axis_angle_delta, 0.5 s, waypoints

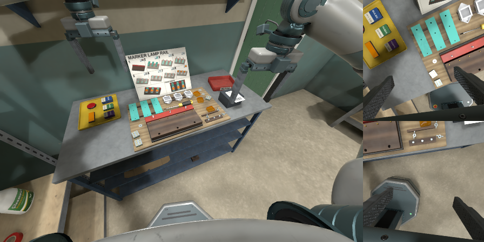R 461 -303 291, -1 3 -100, -1 -100 -3, 128. L 658 238 339, 0 0 -100, 0 -100 0, 128. Base. Camera 133 -9 578, 65 -7 -76, -11 -99 0

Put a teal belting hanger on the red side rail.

right position: 0.0 0.2 0.4; rotation: -0.89 -0.40 0.22 2.0
left position: 0.0 0.0 0.0; rotation: -0.29 -0.86 0.43 0.1
